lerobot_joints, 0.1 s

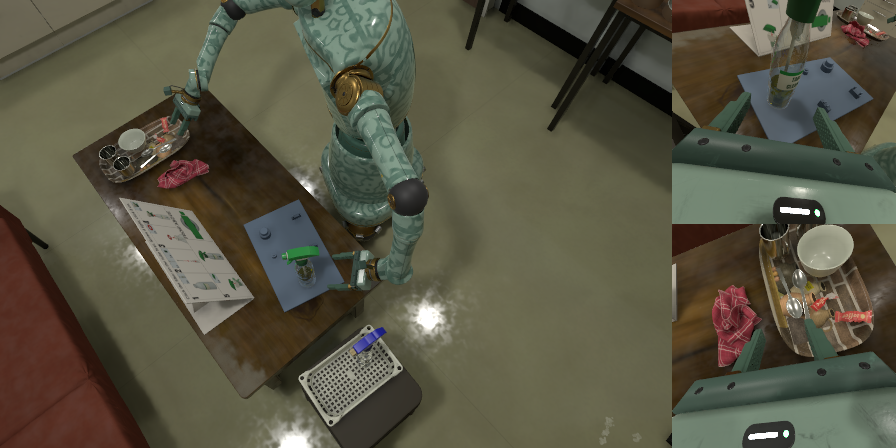R joints 81 42 -91 84 40 -41 -112, 706 -216 606, 67 18 -72, 27 -96 1, 56. L joints 59 93 -121 85 -103 -74 31, 336 537 610, 80 -41 -44, -46 -89 0, 88. Torso joints 123. Base. Camera 436 998 1866, -11 -44 -89, -94 33 -4
{"right_j1.pos": 81.5, "right_j2.pos": 41.7, "right_j3.pos": -91.0, "right_j4.pos": 84.2, "right_j5.pos": 40.3, "right_j6.pos": -40.7, "right_j7.pos": -112.3, "right_grip.pos": 51, "left_j1.pos": 58.5, "left_j2.pos": 92.8, "left_j3.pos": -121.5, "left_j4.pos": 84.6, "left_j5.pos": -103.4, "left_j6.pos": -74.0, "left_j7.pos": 31.4, "left_grip.pos": 80, "t1.pos": 122.9, "forward.pos": 0.0, "left.pos": 0.0, "turn_left.pos": 0.0}

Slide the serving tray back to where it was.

{"right_j1.pos": 87.5, "right_j2.pos": 43.5, "right_j3.pos": -100.1, "right_j4.pos": 76.7, "right_j5.pos": 58.0, "right_j6.pos": -31.2, "right_j7.pos": -131.2, "right_grip.pos": 51, "left_j1.pos": 58.6, "left_j2.pos": 92.8, "left_j3.pos": -121.5, "left_j4.pos": 84.6, "left_j5.pos": -103.5, "left_j6.pos": -73.9, "left_j7.pos": 31.4, "left_grip.pos": 80, "t1.pos": 122.9, "forward.pos": 0.0, "left.pos": -0.1, "turn_left.pos": 0.0}
